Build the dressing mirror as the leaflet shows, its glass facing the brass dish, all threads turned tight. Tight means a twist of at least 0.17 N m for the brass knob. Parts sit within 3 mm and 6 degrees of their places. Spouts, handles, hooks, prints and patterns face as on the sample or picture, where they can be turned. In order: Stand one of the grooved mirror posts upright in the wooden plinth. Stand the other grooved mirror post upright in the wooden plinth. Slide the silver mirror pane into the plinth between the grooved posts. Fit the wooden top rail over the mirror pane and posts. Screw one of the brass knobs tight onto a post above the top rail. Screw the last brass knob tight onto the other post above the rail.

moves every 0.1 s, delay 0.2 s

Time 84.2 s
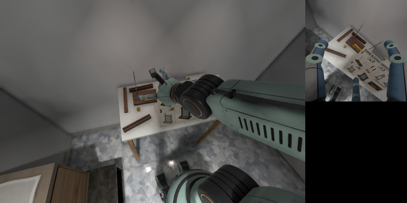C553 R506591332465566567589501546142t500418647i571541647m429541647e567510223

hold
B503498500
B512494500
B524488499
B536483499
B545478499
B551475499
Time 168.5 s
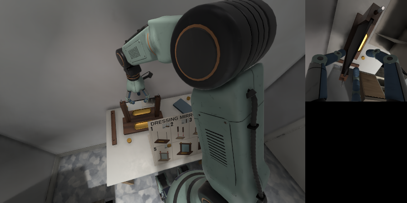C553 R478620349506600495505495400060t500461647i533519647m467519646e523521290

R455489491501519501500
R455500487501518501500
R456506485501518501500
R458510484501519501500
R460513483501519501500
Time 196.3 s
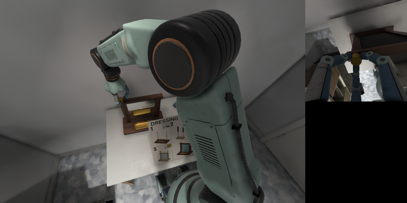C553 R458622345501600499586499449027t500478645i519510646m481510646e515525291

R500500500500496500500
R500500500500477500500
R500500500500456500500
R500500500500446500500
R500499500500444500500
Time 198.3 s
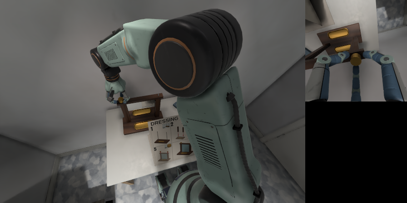C553 R458622345500600499402500522040t500472646i524514646m476513646e515525290

R500499500499445500500
R500500500500445500500
R500500500500444500500
R500500500500444500500
R500500500500444500500
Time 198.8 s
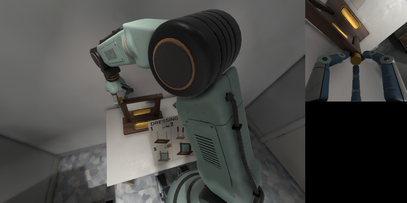C553 R458622345500600499425499434040t500472646i524514646m476513646e515525290

R500500500500444500500
R500499500500444500500t500506500i496498500m504498500
R500499500500444500500t500512500i490495500m510495500
R500500500500452500500t500512500
R500500500500491500500t500505500i491495500m508495500
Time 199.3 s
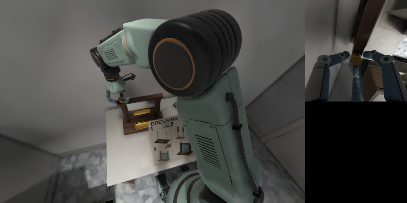C553 R458622345500600499530499405030t500478647i521512646m479512646e515525291

R500500499500532500500t500502499i499499500m501500500
R500501499500553500500t500505497i495497497m505497497
R500501500500556500500t500509496i490496495m508495495
R500501500500555500500t500511495i488495494m510494494
R500500499500556500500m509494495
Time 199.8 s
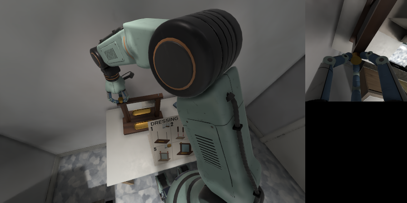C553 R458622345500600499485499401023t500481647i518509647m484510646e515525290

R500500499500557500500
R500500499500557500500t500509496i489496495
R500500499500557500500
R499500499500555500500
R499500500500556500500
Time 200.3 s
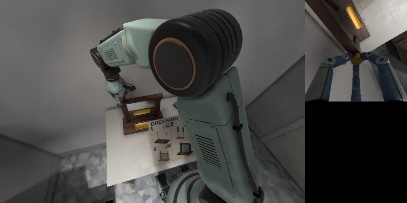C553 R458622345500600499411500454022t500482647i517509646m483509646e515525290

R499500500500556500500
R499500500500556500500
R499500500500557500500
R500500500500556500500
R500500500500557500500
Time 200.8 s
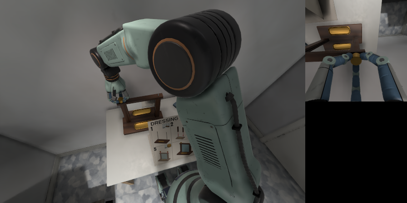C553 R458622345501600499415501553022t500482647i517509646m483509646e515525291

R499500500501556500500
R499500500501556500500
R500500500500556501500
R500500500500557501500
R500500500500557500500
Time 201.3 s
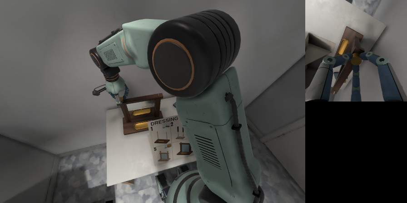C553 R458622345501600499503501600022t500482646i516510646m483509646e515525291

R500500500500557500500
R500500500500555500500
R500500500501555500500
R500500500501557500500
R500500500500557500500t500507497i492496496m508495496
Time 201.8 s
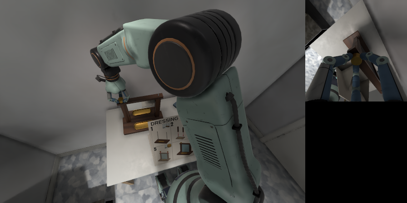C553 R458622345500600499593500538022t500482646i517510646m483510646e515525290

R500500500500557500500t500502499i497498499m503498499
R500500500500552500500t500499500i501501500m499500500
R500500500500533500500t500497500i502502500m497501500
R500500500500512500500t500495500i503503500m495502500
Rt500491500i506504500m493504500
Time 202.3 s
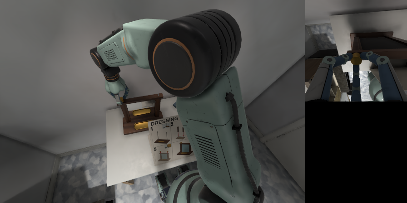C553 R458622345500600499588499453025t500481647i519510647m483510646e515525291

Rt500493500i505503500m495503500
R500500500500500500500
R500500500500493500500
R500500500500472500500
R500500500500453500500
